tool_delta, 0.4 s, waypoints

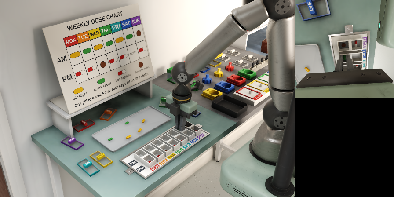R 114 736 1035, 0 100 0, 70 0 -72, 8. Base. Camera 1616, 0 51 86, 100 1 0

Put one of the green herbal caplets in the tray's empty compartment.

R500500505500500500499
